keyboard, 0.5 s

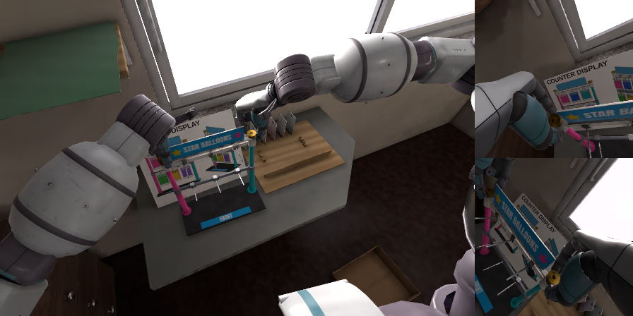R 19 524 537, 2 100 1, -71 1 70, 15, tips 21 33 153, 23 82 154, 9 56 79. L -248 521 442, 2 100 0, 68 -1 -74, 16, tips 23 -31 153, 23 -80 155, 9 -54 82. Base. Camera 865, -4 77 64, 100 5 0

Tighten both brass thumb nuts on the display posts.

R> a1 s1 q18 x4 thumb 1 -1 0 index 0 -5 0 middle -1 -2 14 L> r1 s1 q18 x4 thumb -3 -9 0 index -1 -1 0 middle -1 0 11
